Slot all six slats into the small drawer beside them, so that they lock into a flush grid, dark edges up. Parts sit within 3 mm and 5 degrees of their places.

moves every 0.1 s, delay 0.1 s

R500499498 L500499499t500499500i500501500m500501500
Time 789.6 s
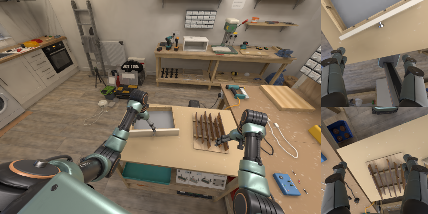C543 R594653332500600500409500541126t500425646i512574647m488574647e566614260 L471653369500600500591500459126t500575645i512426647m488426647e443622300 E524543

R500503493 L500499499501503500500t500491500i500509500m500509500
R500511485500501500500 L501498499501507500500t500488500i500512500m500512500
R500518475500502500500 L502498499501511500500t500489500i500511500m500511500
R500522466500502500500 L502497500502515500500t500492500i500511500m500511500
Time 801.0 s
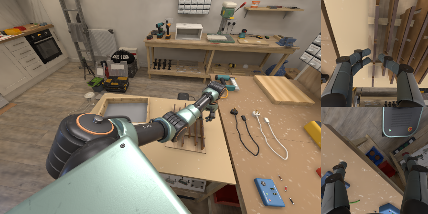C546 R576665209506600496434507575126t500425646i512574647m488574647e517625156 L569653373500600500402500518017t500517645i512484646m488484646e510601320 E549545

L498508501
L498517501
L498520500
L498518500500500499500t500496500i500504500m500504500
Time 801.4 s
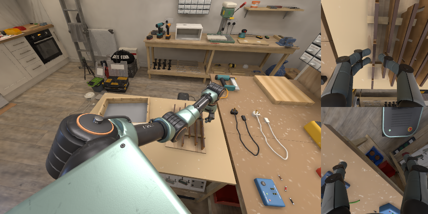C546 R576665209506600496434507575126t500425646i512574647m488574647e518625156 L569657374500600500402500518017t500517645i512484646m488484646e510601320 E549545

L498516499i500505500m500505500
L499513499t500496500
L500507499t500496500i500505500m500505500
Lt500496500i500505500m500505500
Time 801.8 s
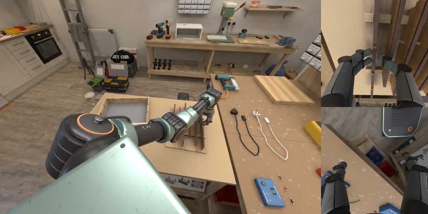C546 R576665209506600496434507575126t500425646i512574647m488574647e518625156 L568664374500600500402500518009t500514645i512488647m488488647e509602320 E549545

Lt500496500i500505500m500505500
L499499499t500496499i500503499m500503499
Lt500488494i500509495m500509495
L498498499t500481489i500515492m500515492
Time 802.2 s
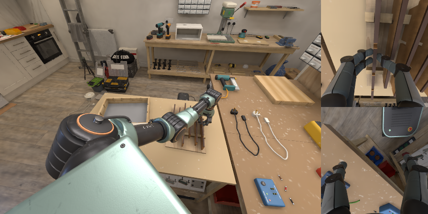C546 R576665209506600496434507575126t500425646i512574647m488574647e518625156 L569665374501600500402501518005t500512646i512490647m488490647e509601320 E549545

L499488500t500479488i500516492m500516492
L499475500i500516492m500517492
L499463500
L497459501
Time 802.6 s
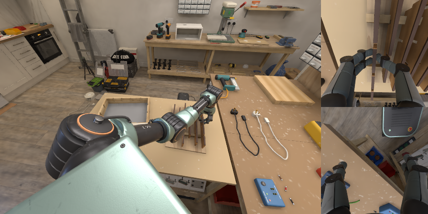C546 R576665208506600495434507575126t500425646i512574647m488574647e517625156 L568658374501600500402501518002t500510644i512491646m488491646e509602320 E549545

L488464509500498500500
L478474520500495500500
L469485529500491500500
L464493535500487500500
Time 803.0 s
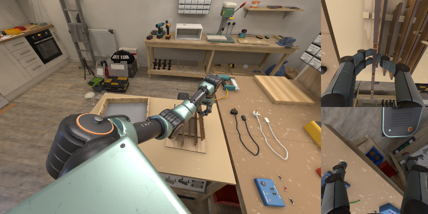C545 R576665209506600496434507575126t500425646i512574647m488574647e517625156 L562645380501600501401501513002t500510644i512491646m488491646e507601324 E549545

L461498536500484500500
L461498536501482500500
L461498534501481500500
L460498533501480500500
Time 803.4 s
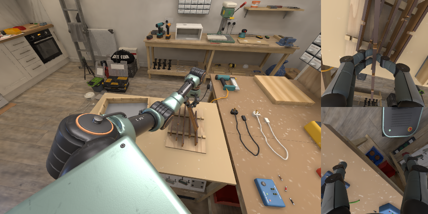C546 R576665208506600496434507575126t500425646i512574647m488574647e518625156 L546644396501600501401501488002t500510644i512491646m488491646e498598333 E549545

L459498531501480500500
L458498530501480500500
L455499528501480500500
L453499524501480500500
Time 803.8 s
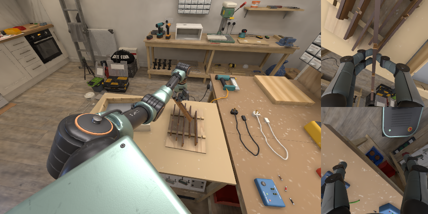C546 R576665208506600496434507575126t500425646i512574647m488574647e518625156 L528644410500600502409501458002t500510644i512491646m488491646e488594340 E549545

L451499521501479500500
L450498518501479499500
L450498515501479499500
L449498512501479499500
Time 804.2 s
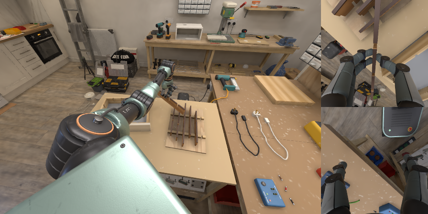C546 R576665208506600495434507575126t500425646i512574647m488574647e518625156 L507644420500600503427502432002t500510644i512491646m488491646e476592345 E549545

L449498508501480499500
L447498506501479500500
L448498502500479500500
L448498499500480499500
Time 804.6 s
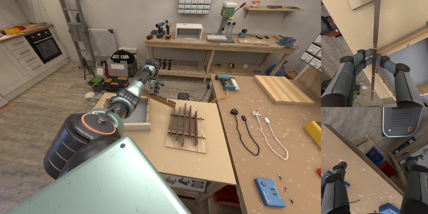C546 R576665208506600495434507575126t500425646i512574647m488574647e518625156 L484644424500600504452504412002t500510644i512491646m488491646e460592346 E549545

L448498496501481499500
L448498494501481499500
L447498491500481499500
L448498490500482499500
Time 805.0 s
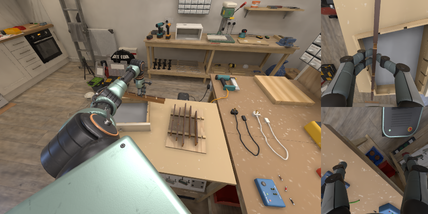C546 R576665208506600495434507575126t500425646i512574647m488574647e518625156 L461644423500600505480505402002t500510644i512491646m488491646e440590344 E549545

L449498489500485500500
L453499490500489500500
L459501491501493499500
L466502492500496499500
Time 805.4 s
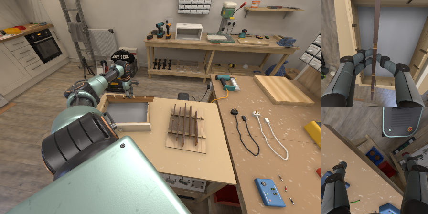C546 R576665209506600495434507575126t500425646i512574647m488574647e519625156 L440644419500600505500505400002t500510644i512491646m488491646e421579340 E549545

L477505494
L486508496500500500500
L493506497
hold
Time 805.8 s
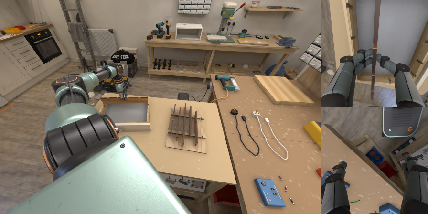C546 R576665209506600495434507575126t500425646i512574647m488574647e519625156 L431648417500600505502505400002t500510644i512491646m488491646e415570338 E549545

hold
L500498498
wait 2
L500498498
hold
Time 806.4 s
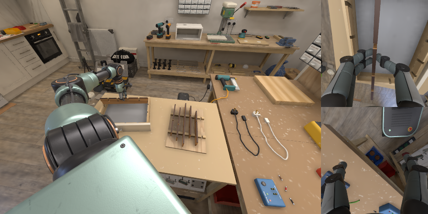C546 R576665209506600495434507575126t500425646i512574647m488574647e519625156 L430648417500600505502505400002t500510644i512491646m488491646e415570338 E549545

L501498498
hold
hold
hold
L499502500
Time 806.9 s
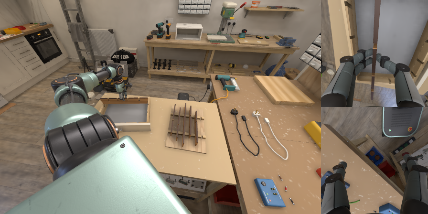C546 R576665209506600495434507575126t500425646i512574647m488574647e519625156 L431648417500600505502505400002t500510644i512491646m488491646e415570338 E549545

L500506500499500500500
L501509499498500500500
L501509499
L501510499
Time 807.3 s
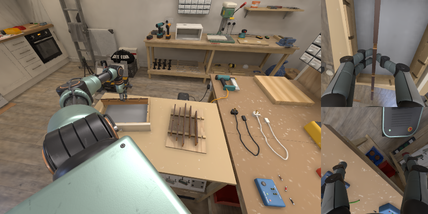C546 R576665209506600495434507575126t500425646i512574647m488574647e519625156 L431651417500600503502503400002t500510644i512491646m488491646e418576338 E549545

L500510498
L500509498
L501506499
L501503499
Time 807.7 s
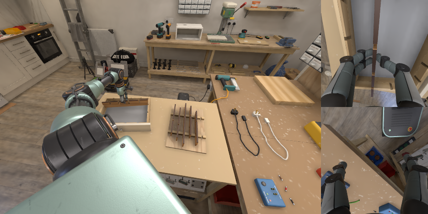C546 R576665209506600496434507575126t500425646i512574647m488574647e519625156 L431656418500600503502503400002t500510644i512491646m488491646e420581338 E549545

L500500499
hold
hold
L500498498
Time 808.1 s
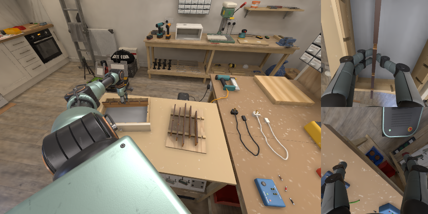C546 R576665209506600495434507575126t500425646i512574647m488574647e519625156 L431657418500600503502503400002t500510644i512491646m488491646e421582338 E549545

L500497498500499500500
L499497498
L499499498
hold
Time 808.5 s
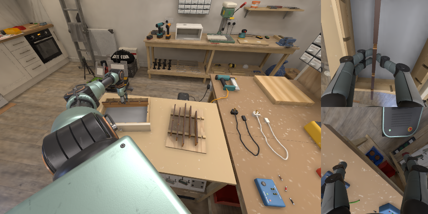C546 R576665209506600495434507575126t500425646i512574647m488574647e519625156 L431657417500600503503503400002t500510644i512491646m488491646e420582338 E549545

Lt500481490i500517492
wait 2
L500498499
L500498499501501500500
L500500499
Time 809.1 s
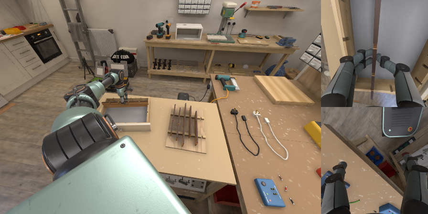C546 R576665209506600495434507575126t500425646i512574647m488574647e519625156 L430657417500600503503503400002t500510644i512491646m488491646e421582338 E549545

L500500499
L500502499
L501503498
L501503498
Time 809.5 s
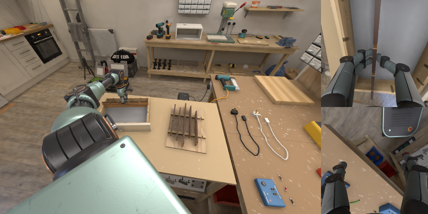C546 R576665209506600495434507575126t500425646i512574647m488574647e519625156 L430658418500600504502504400002t500510644i512491646m488491646e421582338 E549545

L500502498
hold
L500499499
hold
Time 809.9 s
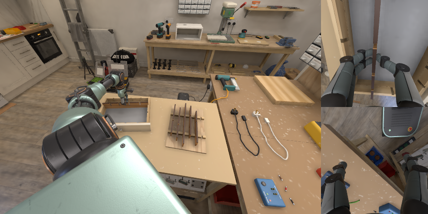C546 R576665209506600495434507575126t500425646i512574647m488574647e519625156 L431660417500600504502504400002t500510644i512491646m488491646e421583338 E549545

hold
hold
L500503498
L500508498
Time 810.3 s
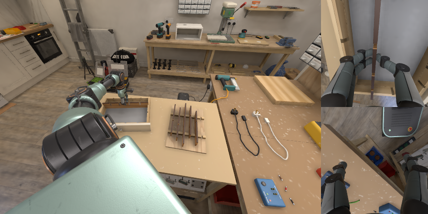C546 R576665209506600495434507575126t500425646i512574647m488574647e519625156 L431660418500600504502504400002t500510644i512491646m488491646e422584338 E549545

L500510499
L500509499
L500506498
L500505498t500486493i500513495m500514494
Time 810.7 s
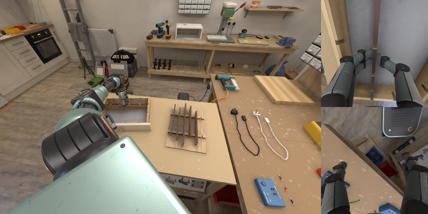C546 R576665208506600495434507575126t500425646i512574647m488574647e519625156 L431665418500600504502504400002t500510644i512491646m488491646e424587338 E549545

Lt500495498i500504498m500505498
L500499498t500501500i500499500m500499500
L500499499t500502500i500498500m500498500
L500496499t500503500i500497500m500497500
